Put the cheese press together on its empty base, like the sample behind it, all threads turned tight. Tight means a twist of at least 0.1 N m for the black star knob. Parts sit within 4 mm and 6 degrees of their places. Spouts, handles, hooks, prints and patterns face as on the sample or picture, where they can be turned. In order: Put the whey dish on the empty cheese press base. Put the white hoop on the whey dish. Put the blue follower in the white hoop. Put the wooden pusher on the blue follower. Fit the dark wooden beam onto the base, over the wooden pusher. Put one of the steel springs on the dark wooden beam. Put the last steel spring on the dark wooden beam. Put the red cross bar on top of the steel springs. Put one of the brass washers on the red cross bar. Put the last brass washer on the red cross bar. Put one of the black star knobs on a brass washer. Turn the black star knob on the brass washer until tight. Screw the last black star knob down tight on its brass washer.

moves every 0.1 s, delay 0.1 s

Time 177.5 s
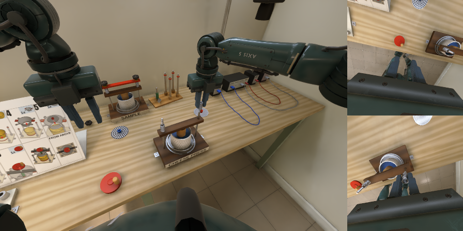C542 R526586355500600500596500529017e580528302 L448561309500600500590500543031e381518277 E505542

R500520500
R500520500
R500518500
R500514500
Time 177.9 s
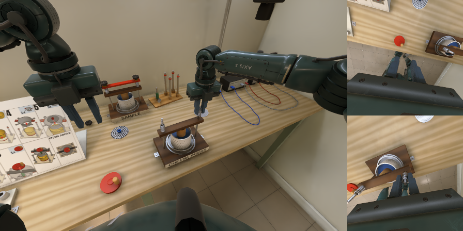C542 R526595355500600500596500529017e580532303 L448561309500600500590500543031e381518277 E505542

R500511500
R500507500
hold
R500500500
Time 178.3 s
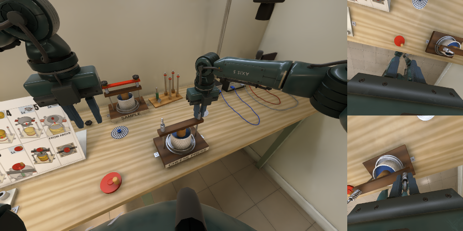C542 R526598355500600500596500529017e580534303 L448561309500600500590500543031e381518277 E505542

hold
hold
hold
R500500500500500500514
hold
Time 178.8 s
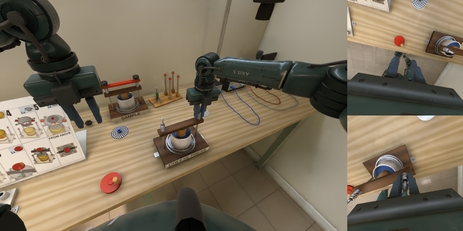C542 R526598355500600500596500529017e580534303 L448561309500600500590500543031e381518277 E505542

hold
hold
hold
hold
R500490500
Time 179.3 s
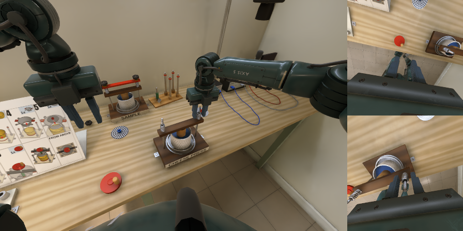C542 R526598355500600500596500529031e580534303 L448561309500600500590500543031e381518277 E505542

R500480500
R500474500e498483499
R500472500e497482499
R500471500e499486498
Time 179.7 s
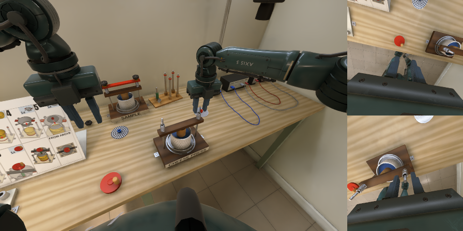C542 R526587355500600500596500529031e580528302 L448561309500600500590500543031e381518277 E505542

R501472498
R507475489499505500500
R514479479499510500500
R521484471500513500500
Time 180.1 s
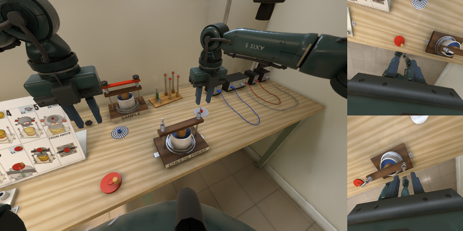C542 R529576351500600499598500522031e585522299 L448561309500600500590500543031e381518277 E505542

R525488465500516500500
R525490463500517500500
R525490463499517500500
R525490463499517500500
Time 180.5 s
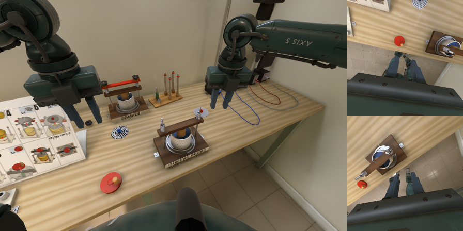C542 R540571335500600500600500497031e601519290 L448561309500600500590500543031e381518277 E505542

R525491463499517500500e530492472
R526491463499517500500
R526490463499517500500
R525490463499517499500
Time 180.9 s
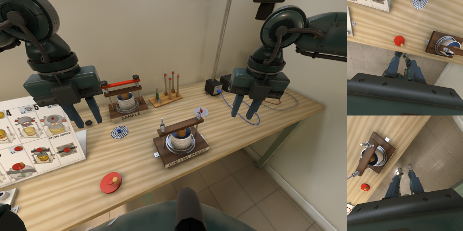C542 R552566319500600500596500472031e614517277 L448561309500600500590500543031e381518277 E505542

R525490463499517500500
R523491466499516500500
R521492469499514500500
R516493477500511500500
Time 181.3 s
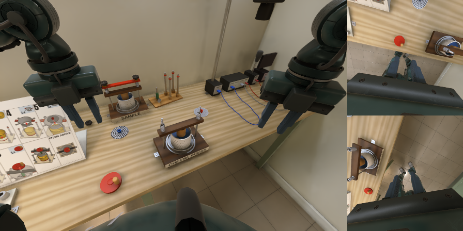C542 R562562304499600500586500450031e624519263 L448561309500600500590500543031e381518277 E505542

R511495484500507500500
R506498492499504499500
hold
L500500500
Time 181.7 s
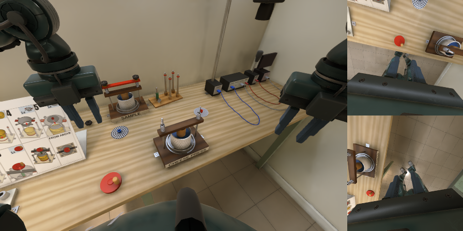C542 R565561300500600500582500443031e627520258 L448561309500600500590500543031e381518277 E505542

hold
hold
B498502495
B493507487
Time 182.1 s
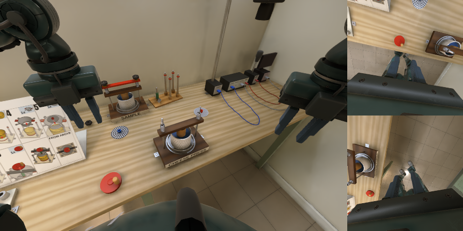C542 R565561300500600499582499443031e627520259 L448561309500600500590500543031e381518277 E505542

B488513477
B483518468
B479523459
B476527452
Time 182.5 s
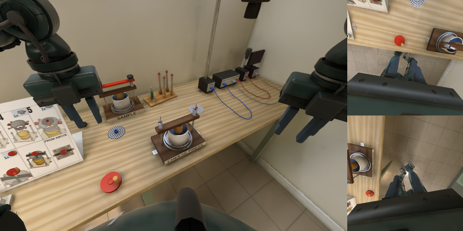C542 R565561300500600499582499443031e626519258 L448561309500600500590500543031e381518277 E505542

B473531446
B471534441
B469536437
B467537434
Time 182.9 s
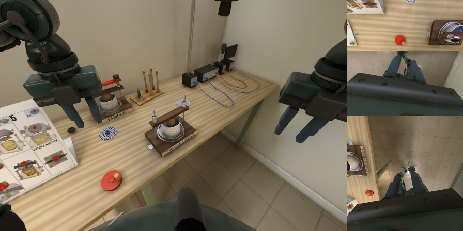C542 R565561300500600499582500443031e627520259 L448561309500600500590500543031e381518277 E505542

B467538433
B467538433
B468537435
B469535438
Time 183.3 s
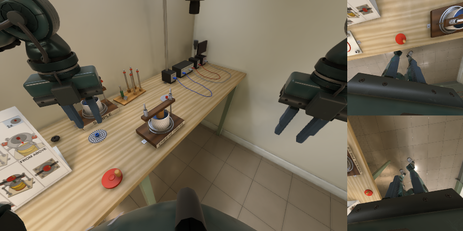C542 R565561300500600499582500443031e627520259 L448561309500600500590500543031e381518277 E505542

B472533442
B474530448
B477526454
B481521462
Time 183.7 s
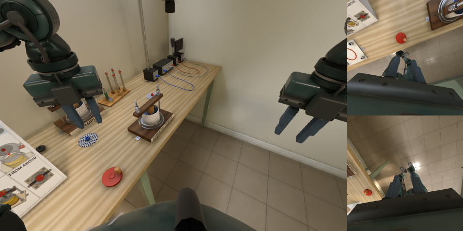C542 R565561300500600499582500443031e627520259 L448561309500600500590500543031e381518277 E505542

B485516470
B489511479
B494506489
B497503497
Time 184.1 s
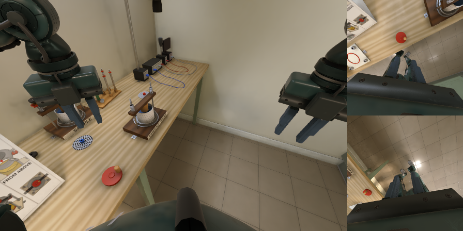C542 R565561300500600499582500443031e627520259 L448561309500600500590500543031e381518277 E505542

B494503500
B486507501
B477512501
L498499497501500500500 B470517500
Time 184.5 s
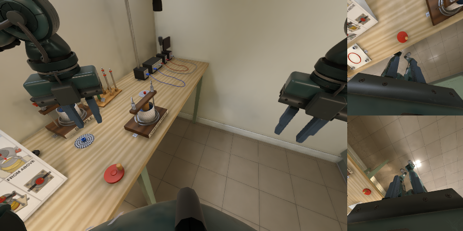C543 R565561300500600499582499443031e626519258 L448561309500600499590500543031e380518276 E505542

B463521500
B457524500
B451526501
B447528501
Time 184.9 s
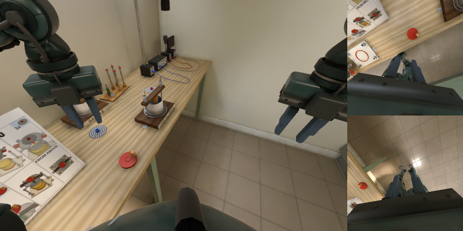C543 R565561300500600499582499443031e626519258 L448561309500600500590500543031e381518276 E505542

B444530501
B442532500
B440533501
B440533501
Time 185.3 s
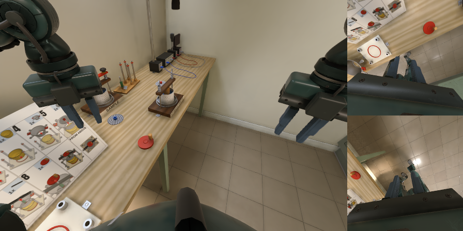C542 R565561300500600499582499443031e627519258 L448561309500600500590500543031e381518276 E505542

B441532501
B443531500
B445529501
B449527501
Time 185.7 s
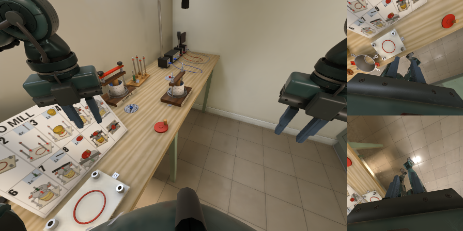C542 R565561300500600499582499443031e627520259 L448561309500600500590500543031e381518277 E505542

R500500500 B454525501
B460522500
B466519500
B473515500
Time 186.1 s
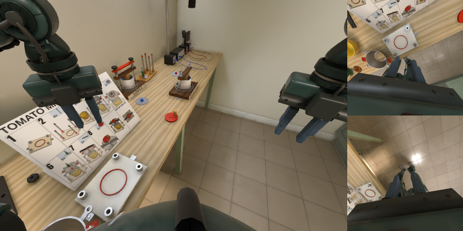C542 R565561300500600499582499443031e627520259 L448561309500600500590500543031e381518277 E505542

B481510501
B488506501
hold
hold
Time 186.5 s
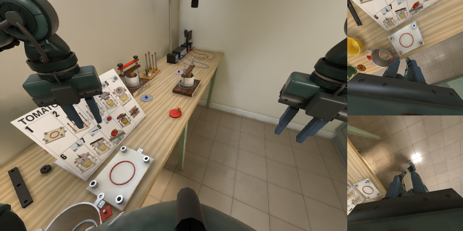C542 R565561300500600499582499443031e627519259 L448561309500600500590500543031e381518277 E505542

hold
hold
hold
hold
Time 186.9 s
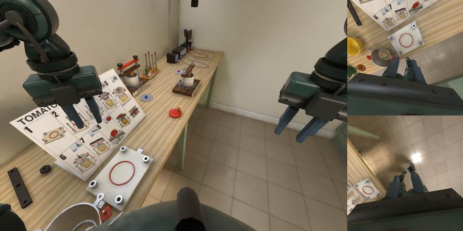C542 R565561300500600499582499443031e627519259 L448561309500600500590500543031e381518277 E505542

hold
L499500501500499500515
L491500504500496500500
L482501509501493500500
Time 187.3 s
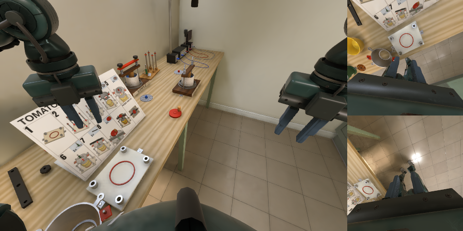C542 R565561300500600499582499443031e626519259 L446561309500600500589500545041e380519276 E505542

L477501512501491500500
L475501512501490500500
L475501513501490500500
L475501513501490499500
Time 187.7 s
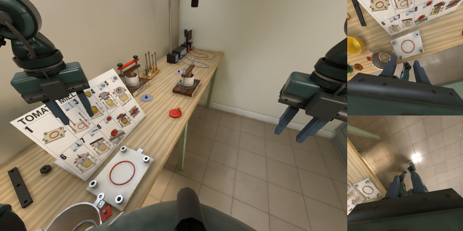C542 R565561300500600499582499443031e627519259 L436561315501600502582499558046e376523271 E505542

L475500513501490500500
L474500512501490500500
L475501513501490500500
L475501513501490500500
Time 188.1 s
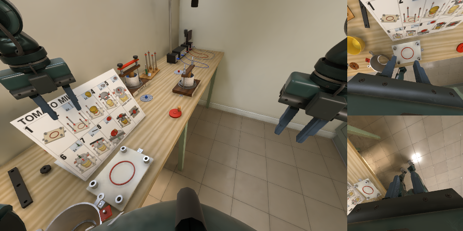C542 R565561300500600499582499443031e627520259 L424561320501600503572497570046e373527267 E505542

L475501513501490500500
L474501513501490500500
L475501512501490499500e497502493
L475500512501490499500e498500494
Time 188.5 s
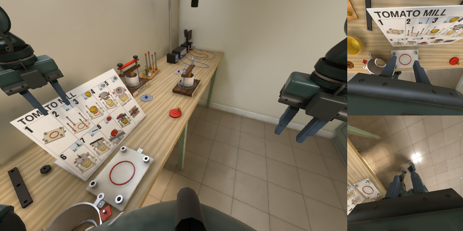C542 R565561300500600499582499443031e627520259 L413562326502600504560496580046e372529264 E505542

L475500513501490500500
L475501513501490500500
L475501513501490500500
L474501513501490499500
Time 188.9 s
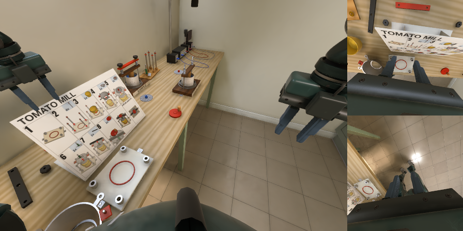C542 R565561300500600499582499443031e627519259 L402562332502600506547494588046e371529263 E505542

L474501513501490499500
L475500512501490500500
L476500513501490500500
L475501513501489499500
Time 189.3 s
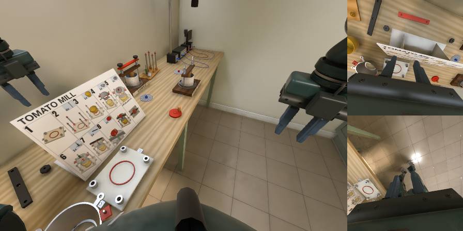C542 R565561300500600499582499443031e627519259 L390562337502600507532493594046e371529263 E505542

L475501513501489499500
L475502513501490499500
L478509511501488499500
L481516509502485498500
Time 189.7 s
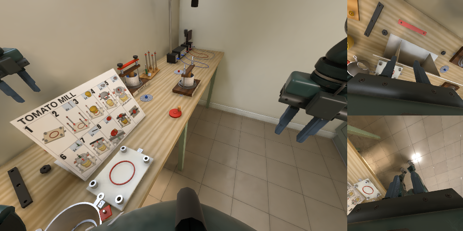C542 R565561300500600499582499443031e627519259 L380564342503600509515491598046e372529265 E505542

L485521507502484497500
L487524505502484497500
L488525505502484497500
L488525505501484497500
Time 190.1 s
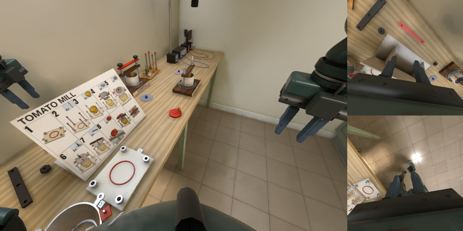C542 R565561300500600499582499443031e627519259 L374574345505599512490488599046e371532264 E505542

L488525505501484496500e499503498
L488526505502483496500e499502499
L489526505502483496500
L489525504502483496500
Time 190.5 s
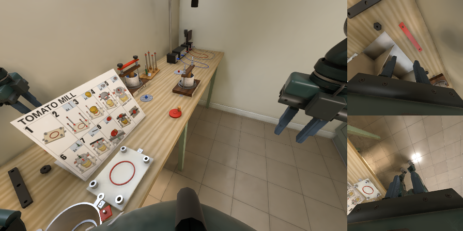C542 R565561300500600499582499443031e627519259 L368586348508598516465488593046e371534264 E505542

L490526503501483496500
L490526502501483496500
L491526502502483495500
L491526501502483495500
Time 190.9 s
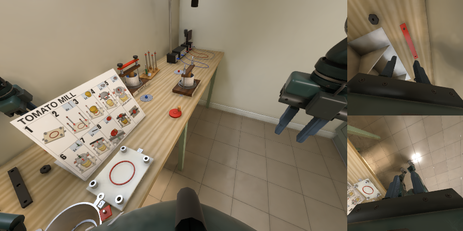C542 R565561300500600499582499443031e627519259 L364597349510597520441489580046e371537263 E505542

L492526500502483495500
L492526499502483496500
L493526499502484495500
L493526499502484495500
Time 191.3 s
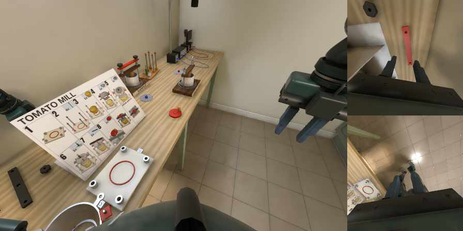C542 R565561300500600499582499443031e627519259 L360609349511596526422493562046e370540263 E505542

L493526498502483495500
L494525498502483495500
L495522499501486495500
L496518499501489496500
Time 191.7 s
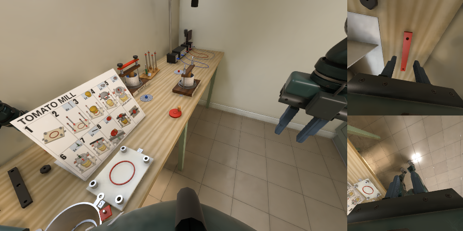C542 R565561300500600499582499443031e627519259 L358620348512594531409498541046e371542263 E505542

L497510499501494498500
hold
L500499500500500500500
hold
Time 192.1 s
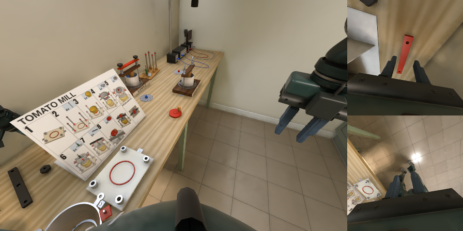C542 R565561300500600499582499443031e627519259 L357622348512594532407500536046e371543263 E505542

L501501501
L502509504
L504518506
L505523508
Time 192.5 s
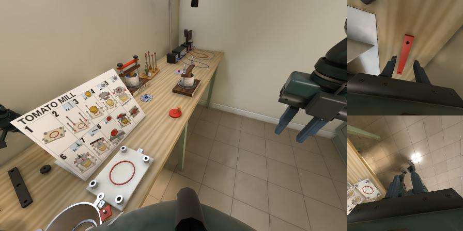C542 R565561300500600499582499443031e627519259 L358626349512594532407500536046e372544266 E505542

L505524508500499500500
L504520507
L502515505500500500500e507504513
L501508503e504503508
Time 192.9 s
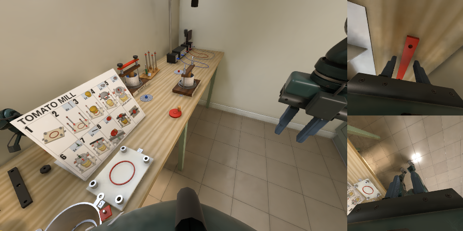C542 R565561300500600499582499443031e627519259 L360636352512594532406500535046e375548273 E505542

Le501501502
hold
hold
L499501500500500500471
L499501499
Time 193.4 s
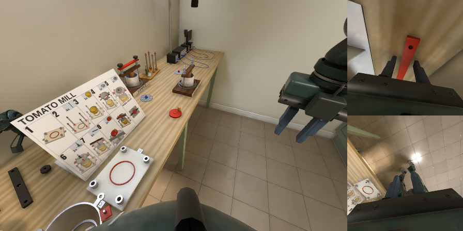C542 R565561300500600499582499443031e627520259 L360636353512594532406500535045e375548273 E505542

hold
hold
hold
hold
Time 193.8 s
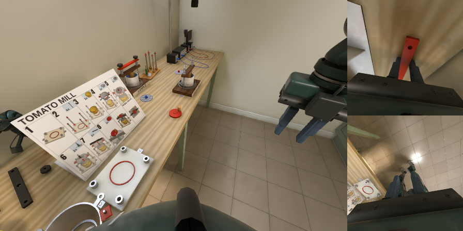C542 R565561300500600499582499443031e627520259 L360636352512594532406500535024e375548273 E505542

L499492497
L497483494
L497476493500500500504
L498474492
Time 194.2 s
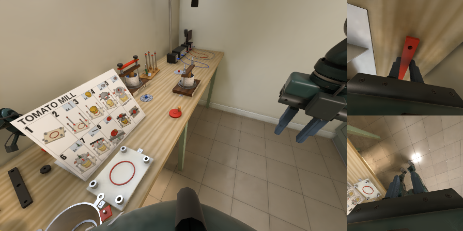C542 R565561300500600499582499443031e627520259 L359630350512594532406500535024e373545268 E505542

L500473494500500499500
L502473497
L505473500499501499500
L508473502498501498500
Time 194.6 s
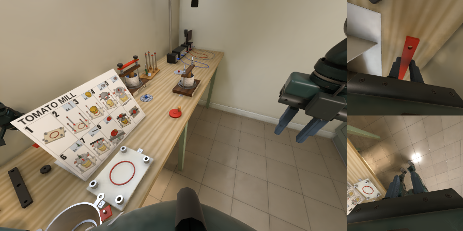C542 R565561300500600499582499443031e627520259 L359618348513594531407501536024e370542263 E505542

L510473503498501498500
L510473502498501498500
L510473502498501498500
L509473502498501498500
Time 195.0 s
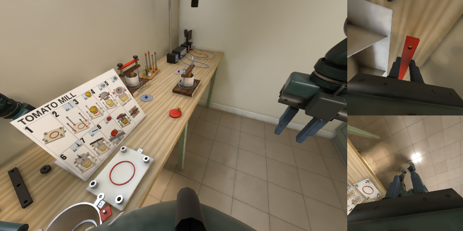C542 R565561300500600499582499443031e627520259 L364606349516595527407505537024e370539262 E505542

L509473503498501498500
L510473503498501498500
L510473503498501498500
L509473502498501498500e503490504
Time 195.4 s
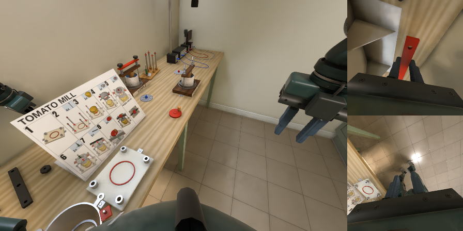C542 R565561300500600499582499443031e627520259 L368594350519595524408509538024e371537263 E505542

L509473502
L509472503498500498500
L509473503498501498500
L509473503498501498500
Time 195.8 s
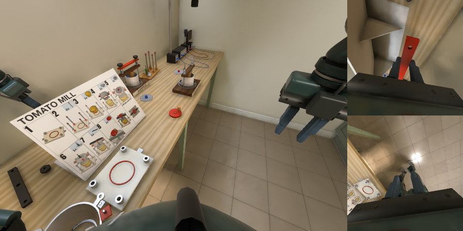C542 R565560300500600499582499443031e627519259 L372582351522595521409513539024e372533265 E505542

L510473502
L510473501500502499500
L511474500502505500500
L513475498504507502500
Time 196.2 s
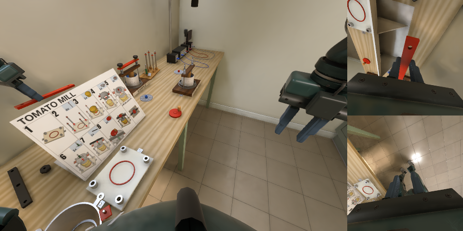C542 R565561300500600499582499443031e627519259 L376570352524595520410513542024e373530267 E505542

L515476496505508503500
L515479495506508503500
L509488497
L503496499
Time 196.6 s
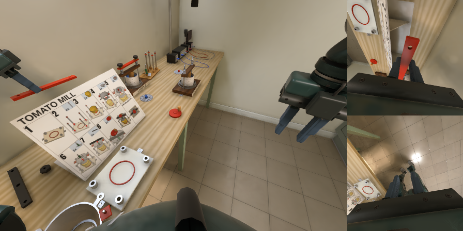C542 R565561300500600499582499443031e626519259 L382562350522595524415506552024e372530264 E505542

hold
hold
L510497494501505502500
L520494488501510504500
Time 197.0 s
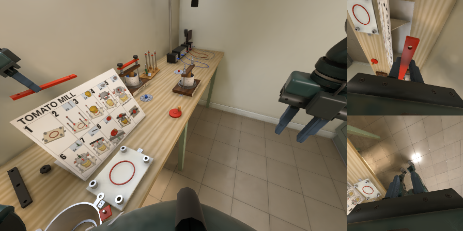C542 R565561300500600499582499443031e627519259 L384561349521595524416505554024e372530263 E505542

L524493485500511505500
L524494485500511505500
L523495485500511504500
L523495485499511504500
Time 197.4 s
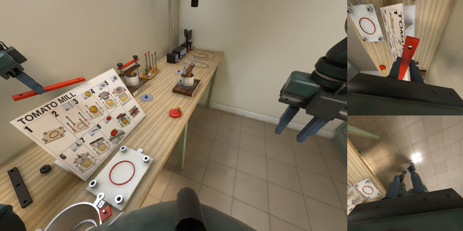C542 R565561300500600499582499443031e627519259 L394559343518596521426499567024e371530261 E505542

L524494485499511504500
L524494485499511504500
L523495485499511504500
L524495485499511504500e501494501
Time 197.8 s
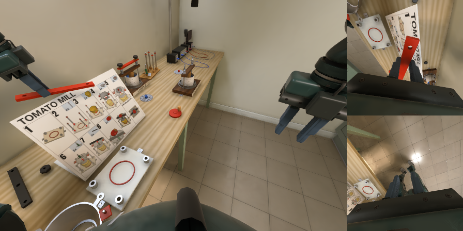C542 R565561300500600499582499443031e627519259 L404557336514598517439495579024e371530261 E505542

L524495485499511503500e502492502
L523495485499511503500
L523495485498512503500
L523495485498512504500
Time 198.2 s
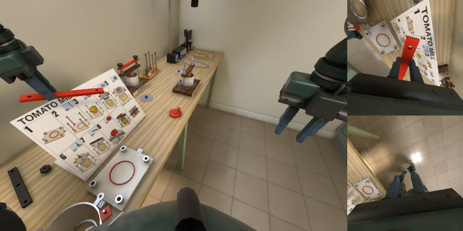C542 R565561300500600499582499443031e627519259 L415555330511599513454494589024e372527262 E505542

L524495485499511503500
L524495485499511503500
L523494485498511503500
L523494485498511503500
